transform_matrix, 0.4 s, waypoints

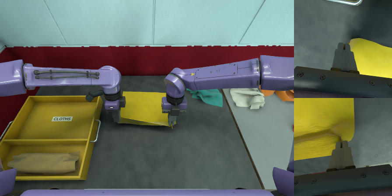R 393 -109 79, -30 0 -96, -1 -100 1, 2. L 405 135 85, -29 0 -96, 96 0 -29, 2. Base. Head 0 54. Camera 123 0 638, 58 0 -81, 0 -100 0
right matrix: 0.955 -0.006 -0.296 0.393 -0.007 -1.000 -0.004 -0.109 -0.296 0.006 -0.955 0.079; gripper: 0.002
left matrix: 0.001 0.957 -0.288 0.405 1.000 0.000 0.003 0.135 0.003 -0.288 -0.957 0.085; gripper: 0.002
base: 0.000 0.000 0.000
head: 0.000 0.951

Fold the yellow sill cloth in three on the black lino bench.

right matrix: 0.823 -0.004 -0.568 0.418 -0.003 -1.000 0.004 -0.109 -0.568 -0.002 -0.823 0.079; gripper: 0.001
left matrix: 0.001 0.861 -0.509 0.440 1.000 0.000 0.002 0.135 0.001 -0.509 -0.861 0.090; gripper: 0.000
base: 0.000 0.000 -0.001
head: -0.003 0.949
